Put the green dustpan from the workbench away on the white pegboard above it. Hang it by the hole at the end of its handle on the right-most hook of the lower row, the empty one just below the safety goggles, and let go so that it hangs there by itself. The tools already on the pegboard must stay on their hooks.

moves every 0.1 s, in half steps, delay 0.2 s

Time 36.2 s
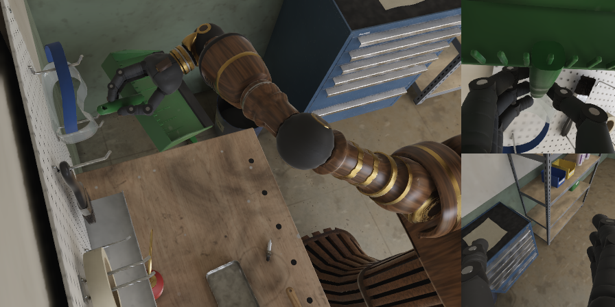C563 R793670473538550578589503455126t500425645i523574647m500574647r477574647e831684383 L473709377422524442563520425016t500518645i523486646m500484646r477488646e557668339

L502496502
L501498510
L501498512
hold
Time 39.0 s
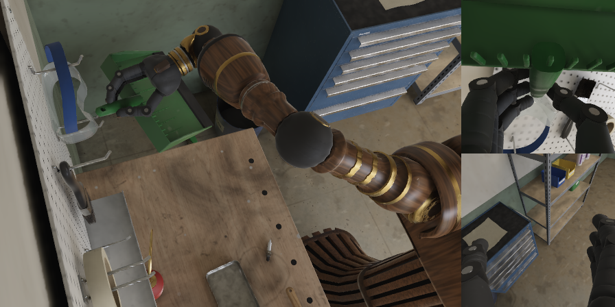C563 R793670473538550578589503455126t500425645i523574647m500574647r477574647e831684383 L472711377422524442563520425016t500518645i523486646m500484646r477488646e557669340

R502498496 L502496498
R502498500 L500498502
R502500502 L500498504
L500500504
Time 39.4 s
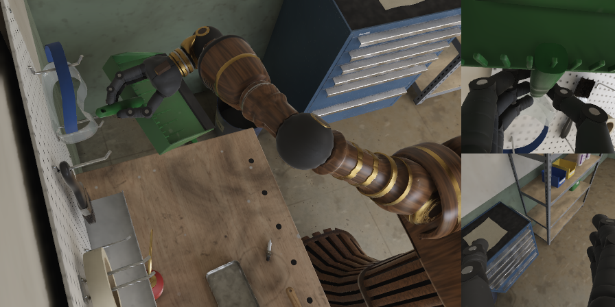C563 R793670472538550578589503455126t500425645i523574647m500574647r477574647e831684383 L472711376422524442563520425016t500518645i523486646m500485646r477488647e557668339

L500504500
L500508496
L497512494
L495512492500500500500
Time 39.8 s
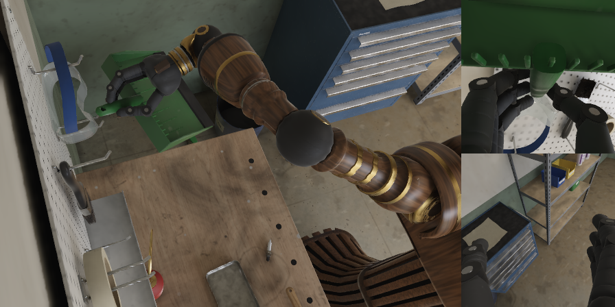C563 R793670473538550578589502455126t500425645i523574647m500574647r477574647e831684383 L472711377422524442563520425016t500518645i523486646m500485646r477488646e557668340

L495512494499500508500
L496512498496500517500
L496512498492500521500
L496512496492500523500
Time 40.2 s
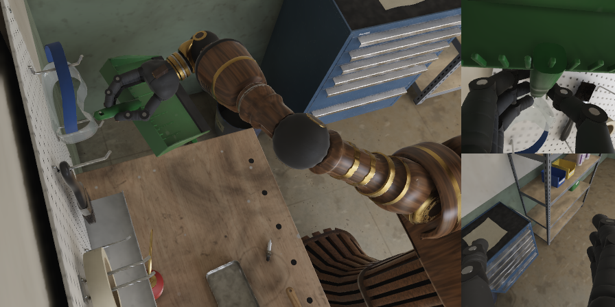C563 R793670473538550578589503455126t500425645i523574647m500574647r477574647e831685384 L471714376422521442562521424016t500518645i523486646m500485646r477488647e556671340

L496512496492500525500i500518491
R502500500 L496512498491500527500
R500500502 L494512497491500527500
L491512495491500527500r500508497
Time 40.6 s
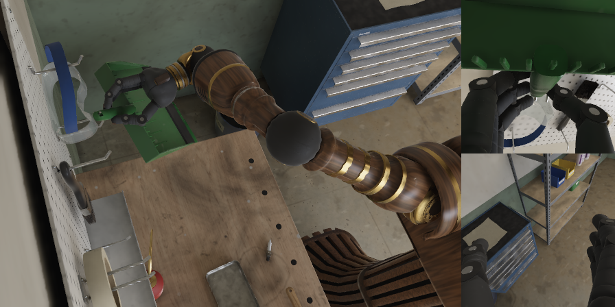C563 R793670472538550578589503455126t500425645i523574647m500574647r477574647e831684383 L469717375419503441558527423016t500518645i523487645m500485646r477488647e554675344

L491510495491500527500
L489510495491500527500
L489508495491500527500
R502500500 L487508495491500527500
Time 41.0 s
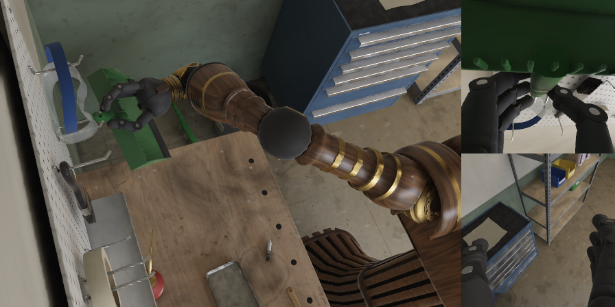C563 R793670473538550578589502455126t500425645i523574647m500574647r477574647e831684383 L467719374421481442551532420016t500518645i523487645m500485645r477488647e552681349

L485506493486502524500
L483506488482502518500
L484506482483502512500
L484502484484502506500
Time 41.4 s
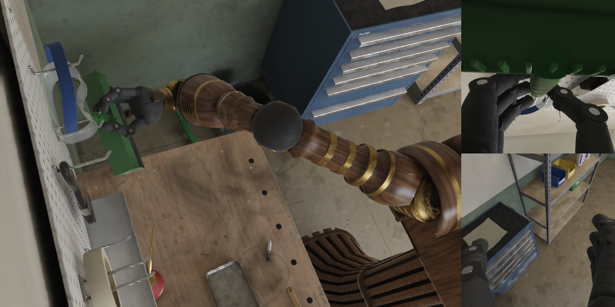C563 R793670473538550578589502455126t500425645i523574647m500574647r477574647e831684383 L464721374427460445544534417016t500518645i523487645m500485645r477488646e551689356

L487500489488502501500t500472486i500515493r500509497
L489500493490502499500
L494500497492502499500
L496500496496502498500
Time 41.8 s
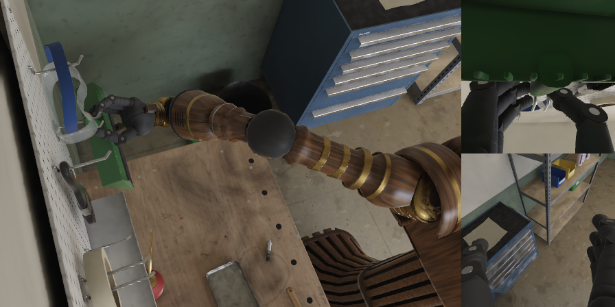C563 R793670472538550578589503455126t500425645i523574647m500574647r477574647e831685384 L460722370429449452541525413016t500518645i523489644m500485645r477488647e549695355

L496500496
L498500498500500498500
L500500498
L500500500
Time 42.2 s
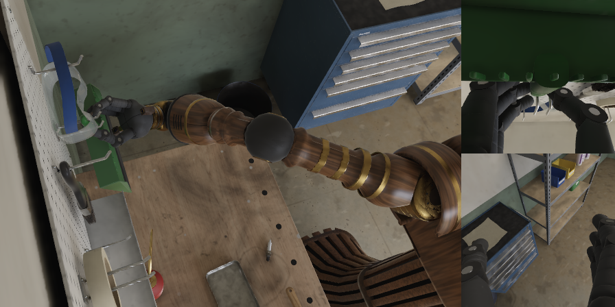C563 R793670473538550578589503455126t500425645i523574647m500574647r477574647e831685383 L459722370428447455541521411016t500518645i523489645m500485645r477488647e549695354

R498500504
R500500502 L500500498500500500500
R500500500 L500500496496500504500i500513494m500521490r500509496
L498502496491498507500t500480491i500509496m500515493r500507497
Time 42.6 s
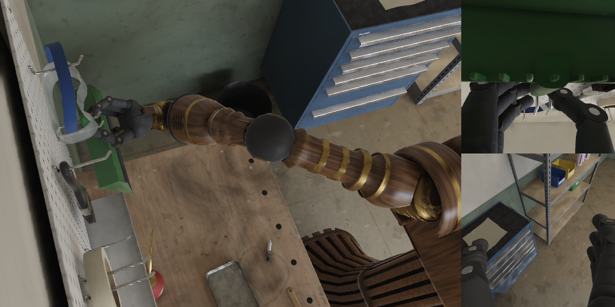C563 R793670472538550578589502455126t500425645i523574647m500574647r477574647e831684383 L459722370428447455541521411016t500518645i523489645m500485645r477488647e549695353

Lt500494498i500503499m500505498r500502499
R502498498 L500500502t500501500i500499500m500499500r500499500
Lt500502500i500498500m500498500r500498500
R502500500 Lt500503500i500496500m500497500r500496500
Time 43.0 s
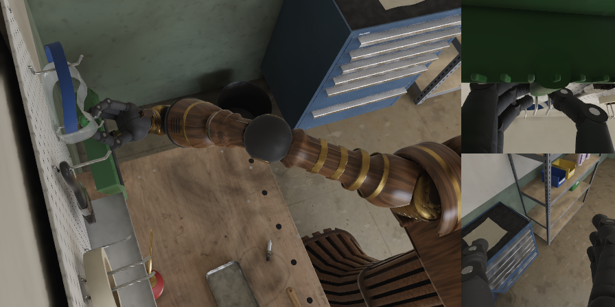C563 R793670473538550578589503455126t500425645i523574647m500574647r477574647e831684383 L459722369430443456541518411016t500518645i523489645m500484645r477488647e548698354

Lt500504499i500495500m500496500r500494500
L500500498t500512499i500484501m500487501r500482500
Lt500516499i500483501m500487501r500483500
Lt500510500i500487501
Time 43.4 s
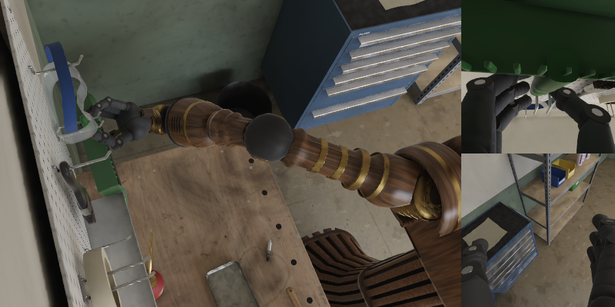C563 R793670473538550578589503455126t500425645i523574647m500574647r477574647e831684383 L459722369430443456541518411024t500523645i523485645m500481645r477484646e548698355

L500498500t500504500
hold
hold
L504498502
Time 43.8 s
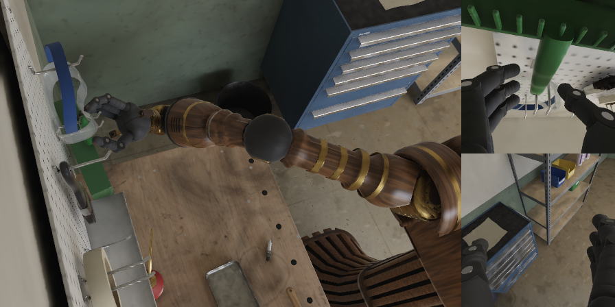C563 R793670472538550578589503455126t500425645i523574647m500574647r477574647e831684383 L459722369430443456541518411048t500535645i523469646m500469646r477468647e548698354

L515492509
L528482517
L539470528502500496500
L548462539505500487500t500505500i500494500m500494500r500495500
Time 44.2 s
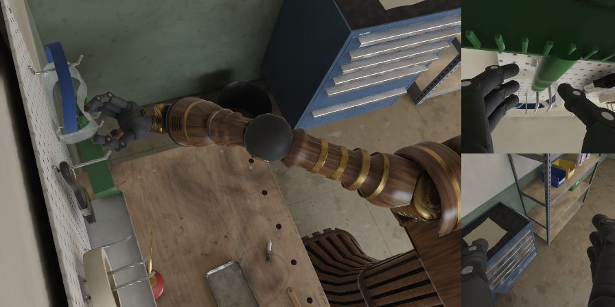C563 R793670473538550578589503455126t500425645i523574647m500574647r477574647e831684383 L460722370430443456541518411049t500535645i523468646m500468646r477468647e549697354

L552458555506500481500
L553458567508500477500
L556460573509498473500t500511500i500489500m500489500r500489500
L554464573509498471500t500505500i500495500m500495500r500495500
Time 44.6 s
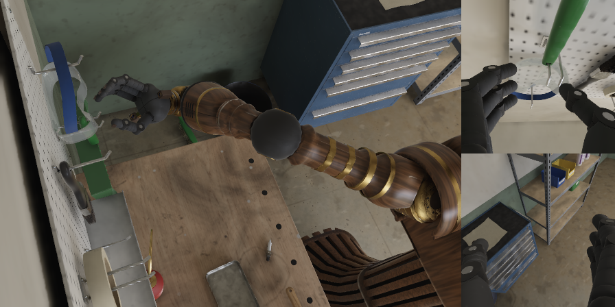C563 R793670472538550578589502455126t500425645i523574647m500574647r477574647e831684383 L468716377426449455542518411053t500536645i523465646m500466646r477465647e551687353

L549470563510500475500t500511500i500489500m500489500r500489500
L541478548508500479500t500516500i500484500m500484500r500484500
L529486531507500485500t500524500i500481500m500482500r500478500
L516490518505500489500t500524501i500480501m500480501r500477500
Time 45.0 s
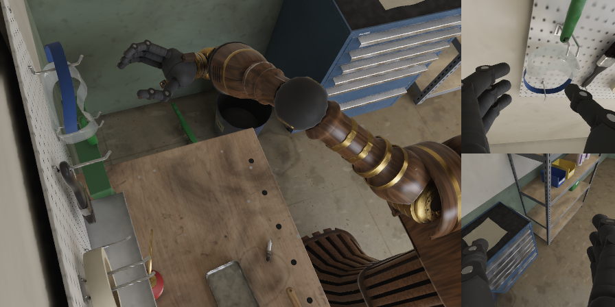C563 R793670473538550578589502455126t500425645i523574647m500574647r477574647e831684383 L481707395418470452546514412071t500545645i523456647m500456646r477456647e560672362

L507496507t500517500
Li500491500m500491501r500491500
Lt500505499i500494499m500494499r500497500
hold
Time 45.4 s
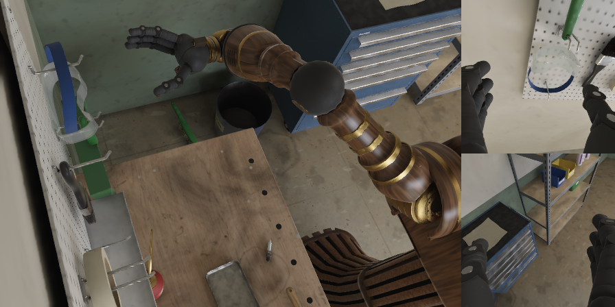C563 R793670472538550578589503455126t500425645i523574647m500574647r477574647e831684383 L486705400415479451547513413117t500568646i523434647m500434647r477431647e564667366

hold
hold
L498500500
hold
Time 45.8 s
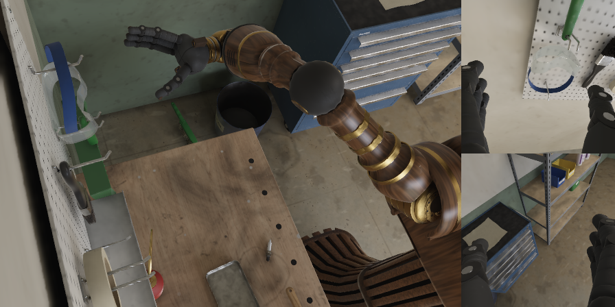C563 R793670473538550578589503455126t500425645i523574647m500574647r477574647e831684383 L486705400415479451547513413126t500575645i523426647m500426647r477426647e564667366

hold
hold
hold
hold
